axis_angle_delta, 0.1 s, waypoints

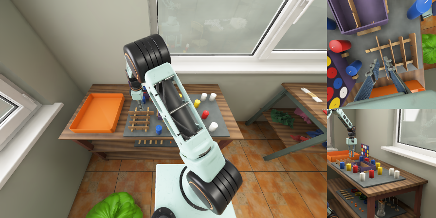R 512 298 110, 0 -1 -100, -100 0 0, 18. Base. Head 0 52. Camera -4 135 736, 62 0 -78, 0 -100 0

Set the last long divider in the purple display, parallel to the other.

position: -0.1 1.3 -1.6; rotation: 0.97 0.17 -0.15 0.7
base: 0.0 0.0 0.0
head: -0.2 -0.2
